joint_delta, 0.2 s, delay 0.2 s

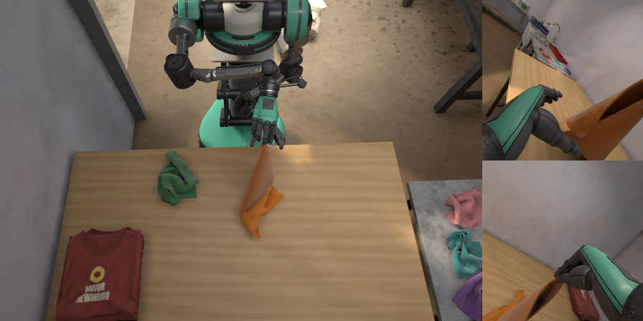R joints 102 6 -74 86 24 -95 73, 610 70 1178, 53 -8 -84, 84 -10 54, 0, tips 14 45 125, 23 48 125, 5 51 128, -13 47 121, -28 49 109. L joints 12 4 -44 112 -71 -85 149, 512 87 943, 98 -6 -20, -6 -100 1, 96, tips 15 12 123, 21 -105 124, 4 -106 126, -12 -107 122, -27 -101 104. Torso joints 239. Base. Camera 1116 -28 2176, -40 1 -92, 2 100 0

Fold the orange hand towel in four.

R499501500501500500500500t503524490i496487494m500489494r500500500 L508481496475486485507500t500501500i500499500m500499500r500499500l499497498 B500500500
